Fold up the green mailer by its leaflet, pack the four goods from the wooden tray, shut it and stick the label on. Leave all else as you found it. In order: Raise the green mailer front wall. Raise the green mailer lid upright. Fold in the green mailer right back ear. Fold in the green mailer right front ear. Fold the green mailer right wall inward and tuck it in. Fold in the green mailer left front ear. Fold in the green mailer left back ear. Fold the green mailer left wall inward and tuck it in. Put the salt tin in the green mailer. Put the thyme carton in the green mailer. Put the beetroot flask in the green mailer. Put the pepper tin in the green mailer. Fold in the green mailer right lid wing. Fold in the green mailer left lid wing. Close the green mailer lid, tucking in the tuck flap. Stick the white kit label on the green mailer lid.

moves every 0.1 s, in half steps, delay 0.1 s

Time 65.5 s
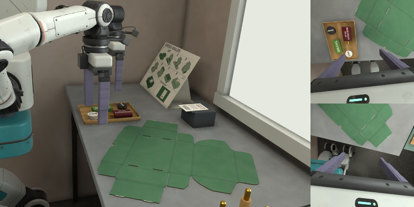C521 R467585440500600500545500411128e428532377 L467591528500600500545500411128e408535573

hold
R500496500 L500496500
R500486500e500486500 L500486500e500486500
R500472500e500472500 L500472500e500472500
R500460500e500462500 L500460500e500462500
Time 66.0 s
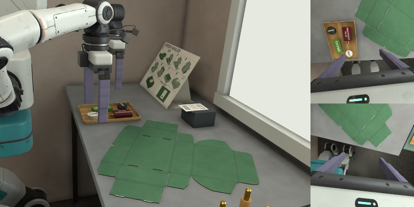C521 R467582440500600500545500411128e428529377 L467588528500600500545500411128e408532573

R500452500e499456503 L500452500e499458498
R500452500e499456503 L500452500e499456498
R500458500e500458500 L500458500e500458500
R500458500e500458500 L500458500e500458500
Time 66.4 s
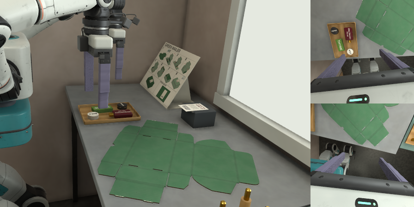C521 R467572440500600500545500411128e428519377 L467578528500600500545500411128e408523572

R500458500e500458500 L500458500e500458500
R500460500e500458500 L500458500e500458500
R500460500e500458500 L500460500e500458500
R500458500e500458500 L500458500e500458500
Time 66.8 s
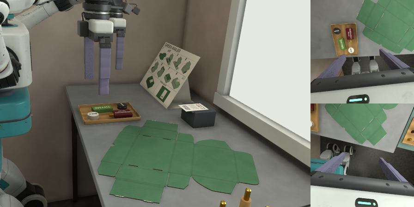C521 R467563440500600500545500411128e428510377 L467568528500600500545500411128e408514572

R500458500e500458500 L500458500e500458500
R500458500e500458500 L500458500e500458500
R500460500e500460500 L500460500e500460500
R500464500e502462499 L500464500e501462502
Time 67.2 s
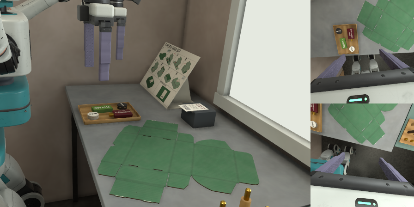C521 R467553440500600500545500411128e428501377 L467559528500600500545500411128e408505572

R500472500e502464496 L500472500e502464503
R500486500e502478496 L500486500e500476504
hold
hold
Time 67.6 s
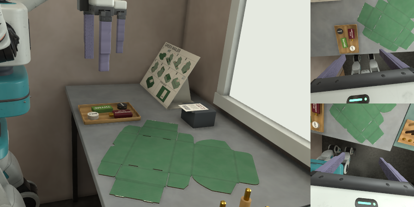C521 R467550440500600500545500411128e429496377 L467556528500600500545500411128e408500573

L500498500
hold
hold
hold
R497502507504502502500
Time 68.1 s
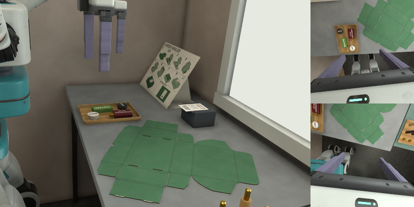C521 R467550440500600500545500411128e429496377 L467556528500600500545500411128e408500573

R493506516509502506500
R491512527515504509500
R488514538522508512500e507516493
R486516549527510516500e509518492
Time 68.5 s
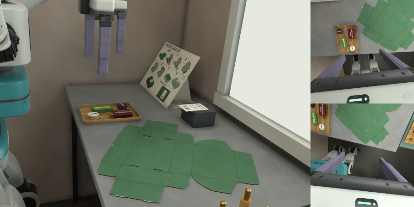C521 R465552445494599511541512410128e430499376 L467556528500600500545500411128e408500573

R482514561533512522500e514526489
R479508572539516528500e518534487
R479500579544520532500e519540486
R481490586547524537500e521544484
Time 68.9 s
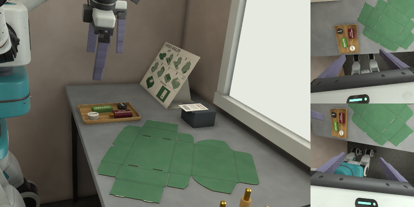C521 R461554461479589539525544414128e434505373 L467556528500600500545500411128e408500573

R484478591548530543500e523550483
R492466592551534551500e523558483
R507454590551540558500e521564484
R524444584550544565500e522570486
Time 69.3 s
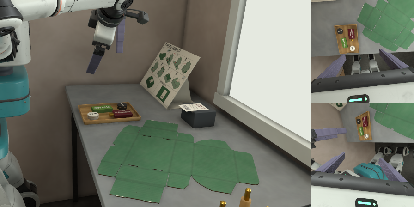C521 R460549478467562571490572432128e437513370 L467556528500600500545500411128e408500573

R546438573550548572500e521578489
R569442561550550582500e517582489
R595454546546552592500e515582493
R618478530540554600500
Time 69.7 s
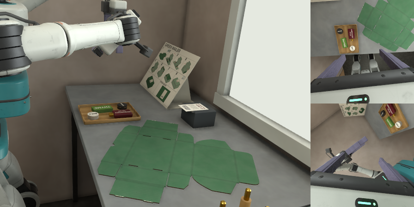C521 R475535493480507598423560480128e442533368 L467556528500600500545500411128e408500573

R633512516535552608500
R636550506529550614500
R631592502525546622500
R610628502519542628500
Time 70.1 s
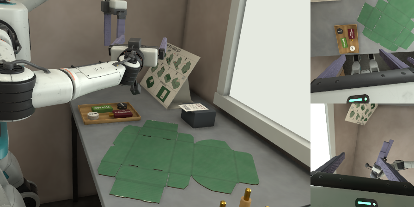C521 R500542495518484597402492517128e443548368 L467555528500600500545500411128e408500573

R579652509516536630500
R542660518514528631500
R510650531513522629500
R482624542510518624500
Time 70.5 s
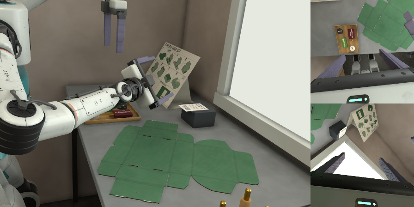C521 R514578499548511587469409528128e445568374 L467555528500600500545500411128e408500573

R462592548506516614500
R451562545503514602500e536516539
R445542540499514593500e544496536
R441530530494516584500e544488536
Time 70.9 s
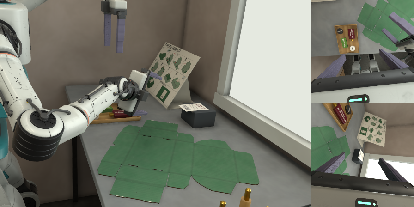C521 R504593509536541584547414522128e453573383 L467555528500600500545500411128e408500573

R436526522487518577500e542488537
R431524510481518571500e542482537
R429522500478518566500e540478537
R431520492474520559500e539476535
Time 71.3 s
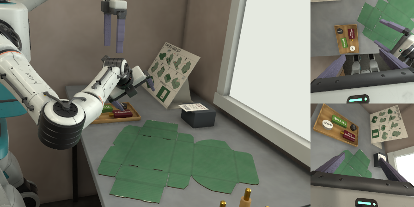C521 R489598512518566573587454520128e461569390 L467556528500600500545500411128e408500573

R433516481470522550500e536472534
R437514471466524543500e534470535
R445510461464524537500e530466529
R452506454464524530500e526466526
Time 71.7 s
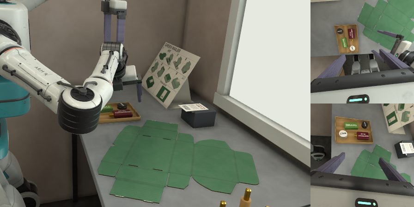C521 R477601507505583556598486511128e467565396 L467555528500600500545500411128e408500573

R459502450464524525500e523468526
R465498449464524518500e523462528
R474496448465524512500e519464523
R480494446468522509500e514470519
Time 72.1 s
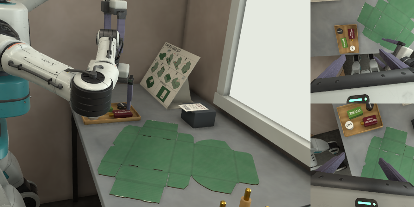C521 R468601495498595530600504491128e473555402 L467556528500600500545500411128e408500573

R484490449471520506500e512470519
R487488454473520503500e511470517
R492490460477518501500e509474518
R495490465480514498500e507480512
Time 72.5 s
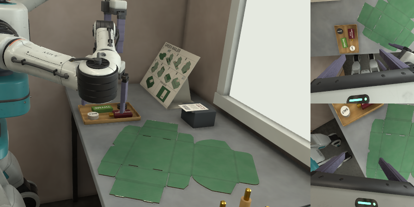C521 R465599485499599510597504475128e475549405 L467555528500600500545500411128e408500573

R497492469483510499500e505486508
R499492477487508499500e504486510
R500494486492506498500
R499498491496502500500
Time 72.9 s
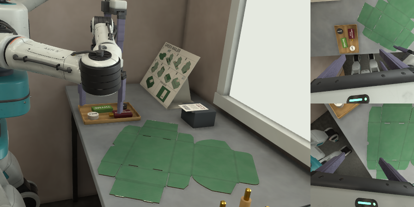C521 R464597480500600501595500469128e476546407 L467555528500600500545500411128e408500573

hold
R500500500
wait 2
B501500498
B504500491
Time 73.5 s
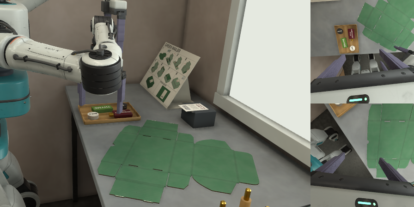C521 R464597479500600500595500469128e476546407 L467555528500600500545500411128e408500573

B509500478
R502500499500502500500 B514500463
L503502498 B519499451
B524498441
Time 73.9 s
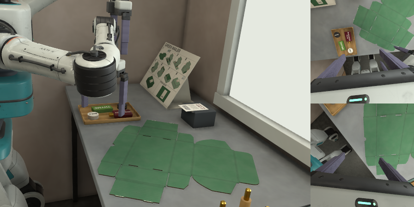C521 R468597473500600500592500460128e474546402 L474555521500600500537500407128e416500572

L501500497 B527498433
B529498428
R499500498 B529498426
B529498427
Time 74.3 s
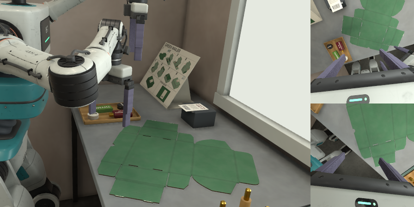C521 R475597454500600500580500440128e464546381 L493555499500600500515500401128e451500560

B527499431
B525499438
B521499447
R500500500 B516499458
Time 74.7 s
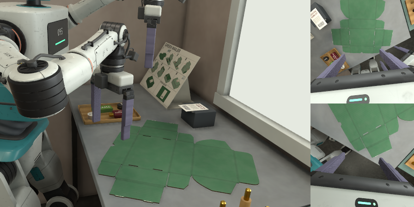C521 R478597438500600500567500426128e453546368 L504556479500600500496500400128e474500547

B511499471
B506500485
R499500503 L500500504
L500500504
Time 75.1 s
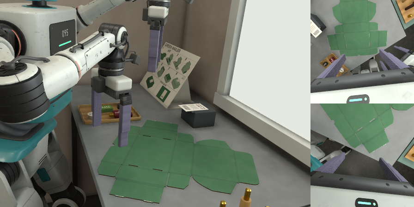C521 R478597432500600500563500422128e449546365 L506556472500600500490500401128e481500542

hold
R502500499
hold
hold
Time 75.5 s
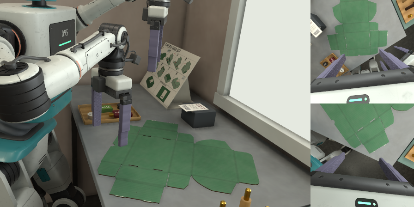C521 R478597433500600500563500422128e450546365 L506556473500600500490500400128e480500542

R500504507500498500487 L504506502497502499464
R503520546499484498500 L523544507492512498500
R506540588499470498480 L546584513485522498460
R509550608499464498500 L559602519479528497460
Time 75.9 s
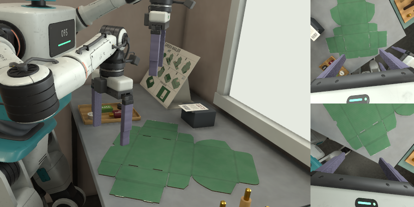C521 R479600439501600500569499428127e453547368 L509562473501600496484496401128e482502545

R508550611499464498483 L559602519478528495460e527568561
R506548610500464496500 L555600515478528495460e520566554
R506548607501464497489 L555600515479528497460e515572547
R507548609501462497500 L557600519478528495470e514576541
